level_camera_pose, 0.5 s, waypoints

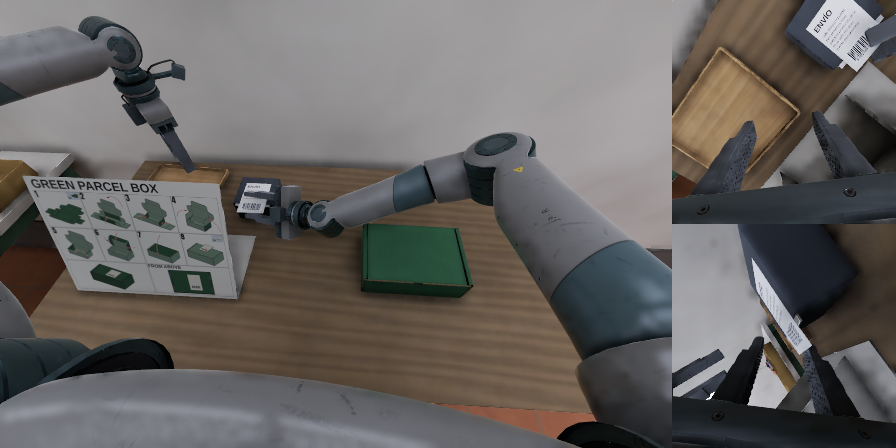R -237 544 454, -84 33 44, -4 77 -64, 49. L -398 441 522, 0 100 0, 66 0 -75, 69. Base. Head 9 54. Camera 642, 0 81 58, 100 0 0
R441636364416533544496577436049 L401610381500600500566500425069 B500500500 E500500

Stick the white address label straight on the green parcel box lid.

R441636364416532544496576436009 L400610381
